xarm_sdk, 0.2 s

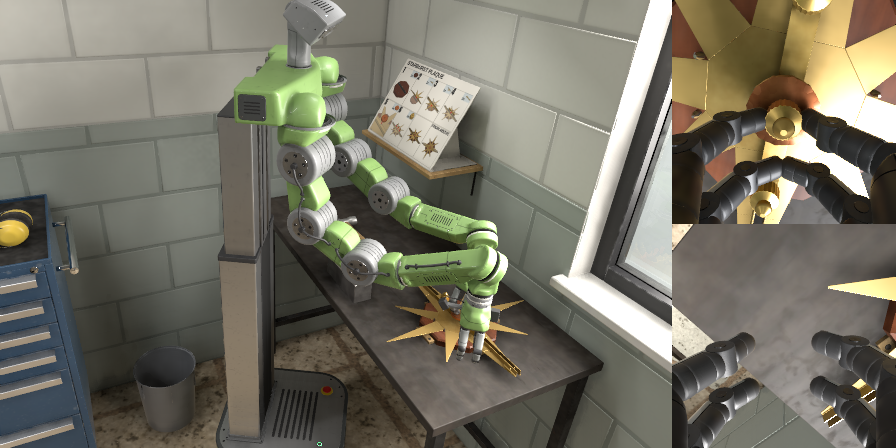R 521 -368 940, 0 0 -100, 18 98 0, 38, tips 18 -27 146, 18 27 146, -18 27 147, -18 -26 146. L 553 -137 885, 0 0 -100, 75 66 0, 18, tips 18 16 146, 18 -18 146, -18 -6 142, -18 4 142. Base. Camera 240 -1457 1864, -5 88 -48, 100 8 5
right.set_servo_cartesian([520.9, -367.8, 940.2, 180.0, -0.2, 169.6])
right.set_gripper_position(256)
right.move_thumb(18.5, -26.9, 146.5)
right.move_index(18.4, 27.1, 146.3)
right.move_middle(-18.4, 26.9, 146.5)
right.move_ring(-18.4, -26.5, 146.1)
left.set_servo_cartesian([553.2, -137.0, 884.7, -179.7, -0.1, 131.4])
left.set_gripper_position(122)
left.move_thumb(18.4, 16.5, 145.7)
left.move_index(18.4, -17.6, 145.9)
left.move_middle(-18.4, -6.1, 141.9)
left.move_ring(-18.4, 3.9, 141.6)
base.move(0.0, 0.0, 0.0)

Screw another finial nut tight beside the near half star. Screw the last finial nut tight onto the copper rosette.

right.set_servo_cartesian([520.7, -368.0, 940.2, 180.0, -0.1, 169.6])
right.set_gripper_position(255)
right.move_index(18.4, 27.2, 146.4)
right.move_middle(-18.4, 26.8, 146.3)
right.move_ring(-18.4, -26.1, 146.2)
left.set_servo_cartesian([544.1, -141.2, 885.6, -179.7, -0.2, 101.9])
left.set_gripper_position(21)
left.move_thumb(18.2, -7.8, 133.9)
left.move_index(18.4, 16.2, 127.4)
left.move_middle(-18.4, 15.7, 129.0)
left.move_ring(-18.4, -16.1, 128.9)
